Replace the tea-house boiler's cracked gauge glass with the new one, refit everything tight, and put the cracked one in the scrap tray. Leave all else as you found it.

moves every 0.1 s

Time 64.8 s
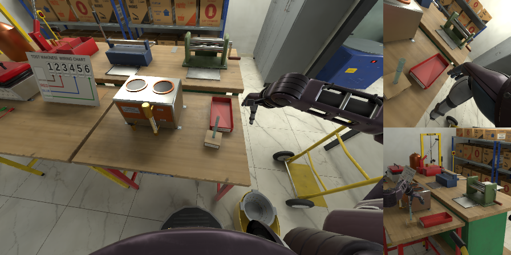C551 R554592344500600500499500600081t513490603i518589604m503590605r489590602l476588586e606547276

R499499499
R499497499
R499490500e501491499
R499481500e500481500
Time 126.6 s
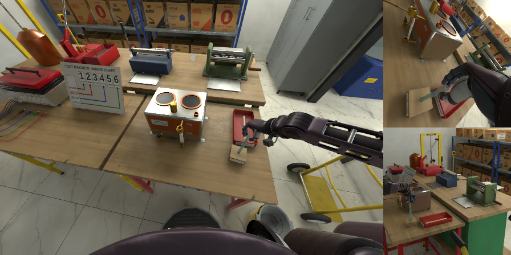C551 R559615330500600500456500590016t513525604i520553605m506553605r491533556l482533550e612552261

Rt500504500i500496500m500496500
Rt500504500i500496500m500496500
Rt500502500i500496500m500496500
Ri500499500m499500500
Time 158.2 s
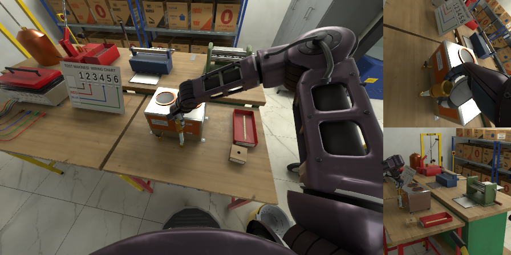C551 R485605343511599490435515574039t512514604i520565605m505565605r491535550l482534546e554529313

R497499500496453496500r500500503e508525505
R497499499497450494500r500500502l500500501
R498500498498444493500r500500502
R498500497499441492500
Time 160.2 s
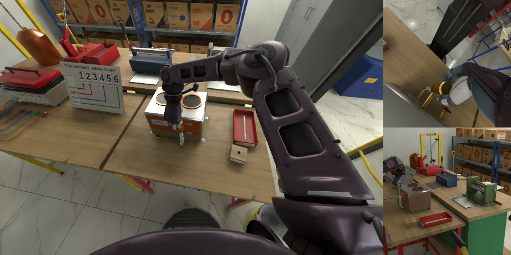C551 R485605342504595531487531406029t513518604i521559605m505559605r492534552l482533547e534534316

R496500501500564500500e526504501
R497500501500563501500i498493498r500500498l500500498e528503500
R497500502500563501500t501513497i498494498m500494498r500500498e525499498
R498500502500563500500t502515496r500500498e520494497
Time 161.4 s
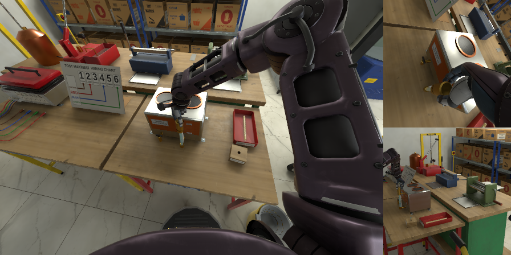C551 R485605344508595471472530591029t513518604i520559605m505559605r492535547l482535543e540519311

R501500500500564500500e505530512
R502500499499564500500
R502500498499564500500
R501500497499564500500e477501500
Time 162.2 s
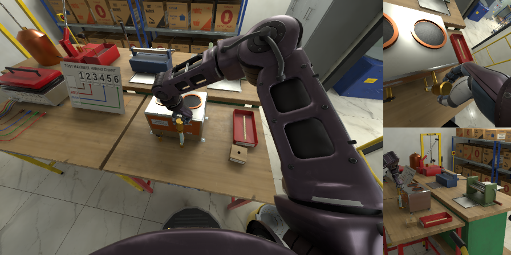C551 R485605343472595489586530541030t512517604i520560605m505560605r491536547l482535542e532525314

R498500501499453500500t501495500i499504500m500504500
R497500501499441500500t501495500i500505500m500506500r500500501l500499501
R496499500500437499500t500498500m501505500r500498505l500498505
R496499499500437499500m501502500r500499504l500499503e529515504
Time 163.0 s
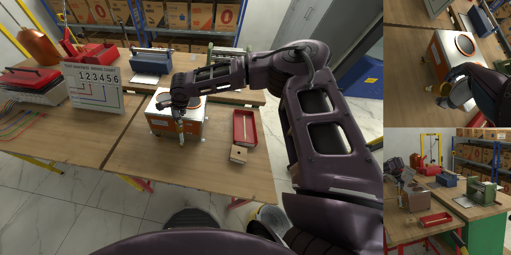C551 R484605343514595473455531584041t513512604i520565605m505566605r491534554l482532548e550534315

R497500497500438500500l500500501
R498500497500437499500l500500501e505519502
R499500496501437499500
R499500496501436500500
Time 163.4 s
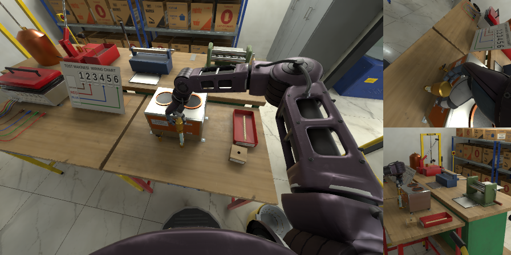C551 R484605343530595494407531520041t513512604i520566605m505566605r491534555l482532549e552542316

R499500496500437500500e486514504
R500500496500436499500e482508503
R500499496501437499500e476496503
R500500496500437499500e472483500
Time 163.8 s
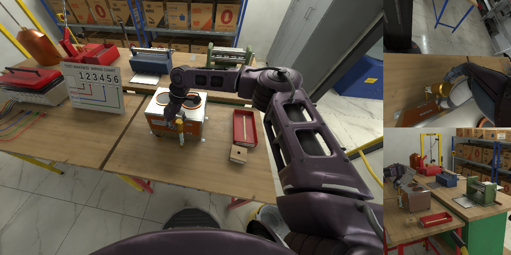C551 R484606343526595517419531449041t513512604i520566605m505566605r491534555l482532550e546546318

R501499497500437499500t500505500i500495500m500495500e468473498
R502499498501437500500t500504500i500496500e470475497
R502499499501439500500t500507500i500497500m500497500e473480496
R501499499500459499500t500504500i500495500m500495500
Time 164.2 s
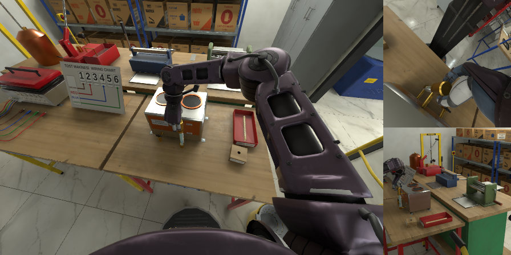C551 R485605343500595532496532405033t513516604i520562605m505562605r491534555l482532550e534536317

R500499499500482499500t500504500i500498500m500495500
Rt499499500i500501500m500498500
R500500500500500500500t499506499i500498499
Rt500512497i499495499m500497498r500500498l501501498
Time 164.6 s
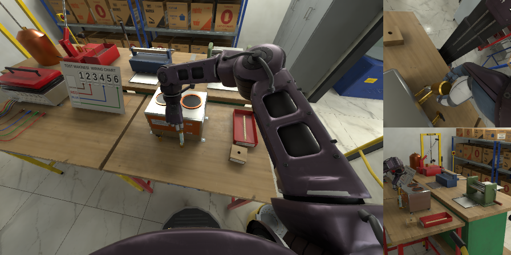C551 R485605343496595531512531406032t513517605i520562605m505561606r491534555l482532550e532536317

Rt500510498
R499500499501511500500t500510498m500495498r500500498e501495499
R497499499501534500500t500509498m500494498r500500498l500500498
R496499499500554500500i500495499r500500498
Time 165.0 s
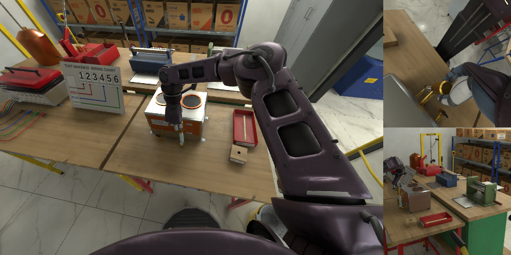C551 R485605343502595532493532405030t513519604i520561605m505561605r491534553l482533547e533535316

R496499500500563501500r500500498l500500498
R497499500500564501500e526502501
R497499501500564500500t501511498i499495499r500500498l500501498e526500499
R497499502500564500500t502513497i499494499m500494499r500500498e523498498
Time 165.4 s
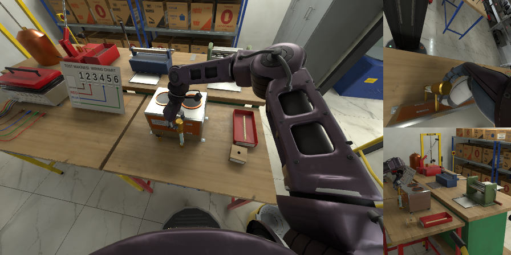C551 R484605343525595518422531445029t512519604i521561605m505560604r491534551l482533545e542535316

R498499502500563500500t502514497i498493499m500493499l500501498e518493497
R498499502500563500500r500501498e514490496
R499499502500564500500t502514497
R499499501500563500500l500501499
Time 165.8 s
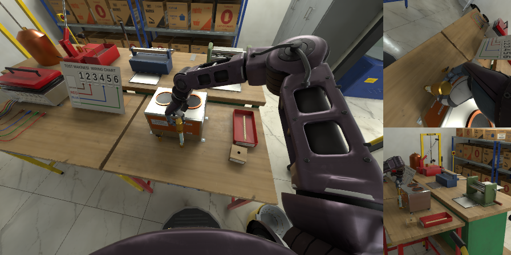C551 R484605343530595492409531526029t513518604i520560605m506560605r492535548l482534543e547530315

R500500501500562500500t502513497i499495499m499495498r500501499e487472492
R501500501500562500500t502511497i500496499m500496498r500501499e492489497
R501500500500563500500t503513497i500495499m500495498e501508503
R501499500500564500500t503514497r500501499e504521507
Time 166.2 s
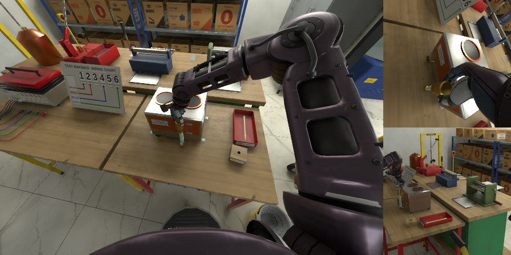C551 R485605343513595472460531586029t512519604i520560605m505560605r492536547l481535543e545525313

R501499500500564500500t504515497i499494499m500494498
R501499499499565499500
R501499498499565499500e475494499
R501499498499565499500
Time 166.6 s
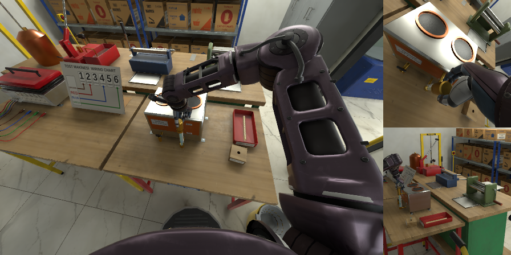C551 R485605343486595472541531585029t512519604i520560605m505560605r492536547l481535543e540528315

R501500497499564499500e473494497
R500500497499554500500t503509498i499496499m500496499e475492496
Rt500502500i500499500m500499500
R499499500500498499500t500498500i500502500m500502500
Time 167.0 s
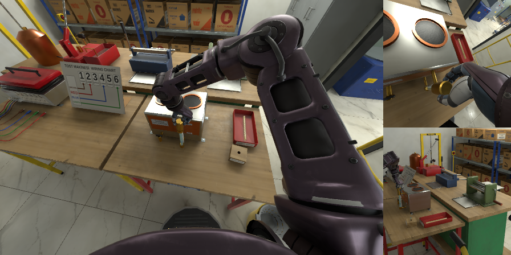C551 R485605343471595488586532539030t512519604i520561605m505561605r492536547l481535543e532525314

R498500501500467499500t500496500i500504500m500504500
R497500502499447500500t501496500i500504500m500505500
R497500501499439500500t500497500m500503500
R498499500500437500500m500501500r500500501l500500501e529512504
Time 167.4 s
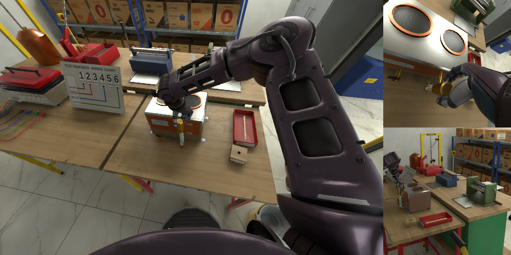C551 R485605343481595475556531576037t512515604i520565605m505565605r492536547l481535543e538526314

R497499499501437500500r500498505l501498504e532520505
R497500499501438500500t501499500r500499504l500499503
R496500498500438500500r500498506l501498505
R496500498500438500500l500500503
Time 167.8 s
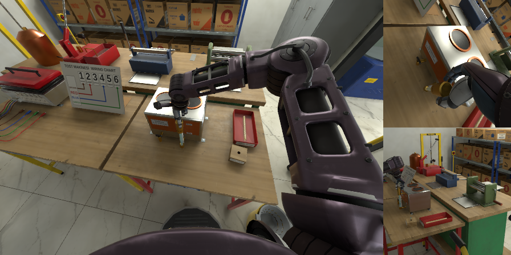C551 R484605343510595471468531589039t512513605i520565605m505565605r492535551l482534546e548533315

R497500497500436500500
R498500497501436500500m500501500r500500502l500500501
R498500497500437500500l500500501e501520503
R498500496500437500500
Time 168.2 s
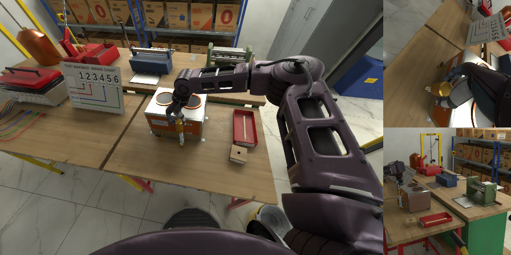C551 R484605343528595487414531542040t513513605i520565605m505566605r492534555l482533549e552541316

R499499496500437500500l500500501e489516504
R500499496501437500500e487512503
R500500496501436500500l501499501e481507503
R500501496500436500500e474493502
